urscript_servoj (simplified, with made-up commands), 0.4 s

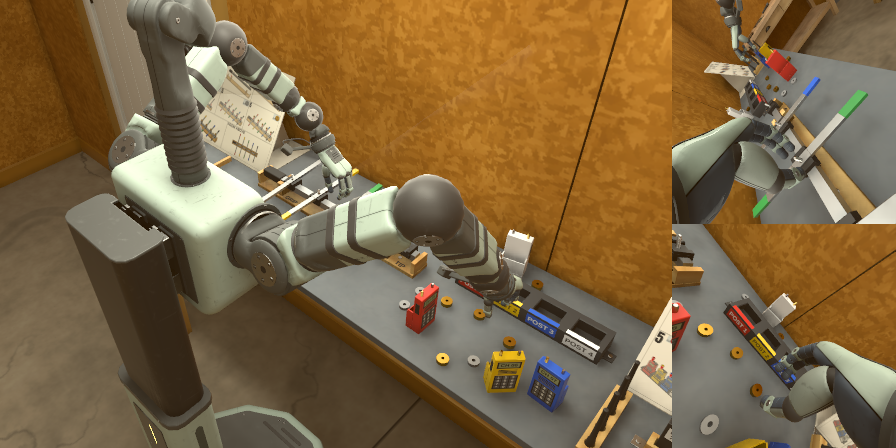R joints 170 46 -37 121 -3 2 -57, 407 -441 138, 1 0 -100, 100 2 1, 33, tips 13 17 104, 20 62 105, 5 62 105, -8 34 55. L joints 128 2 4 97 -35 -24 -72, 484 65 122, 2 2 -100, -2 100 2, 21, tips 13 -22 104, 20 -56 105, 5 -56 105, -8 -34 55. Torso joints 781. Base. Camera -376 -762 1031, 55 53 -65, 68 -73 -2
right: servoj([2.9651, 0.8003, -0.6376, 2.1087, -0.0583, 0.0378, -0.9953])
right: rq_move(151)
right: set_thumb([0.013, 0.017, 0.104])
right: set_index([0.020, 0.062, 0.105])
right: set_middle([0.005, 0.062, 0.105])
right: set_ring([-0.008, 0.034, 0.055])
left: servoj([2.2355, 0.0408, 0.0760, 1.6945, -0.6061, -0.4247, -1.2585])
left: rq_move(188)
left: set_thumb([0.013, -0.022, 0.104])
left: set_index([0.020, -0.056, 0.105])
left: set_middle([0.005, -0.056, 0.105])
left: set_ring([-0.008, -0.034, 0.055])
set_torso([0.781])
set_base([0.000, 0.000, 0.0000])

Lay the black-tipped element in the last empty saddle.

right: servoj([2.9673, 0.7991, -0.6394, 2.1084, -0.0585, 0.0355, -0.9950])
right: rq_move(152)
right: set_index([0.020, 0.063, 0.105])
right: set_middle([0.005, 0.063, 0.105])
right: set_ring([-0.008, 0.034, 0.056])
left: servoj([2.3381, 0.2270, -0.0927, 1.8745, -0.5831, -0.3515, -1.3325])
left: rq_move(198)
left: set_thumb([0.013, -0.023, 0.104])
left: set_middle([0.005, -0.055, 0.105])
set_torso([0.780])
set_base([0.000, 0.000, -0.0001])
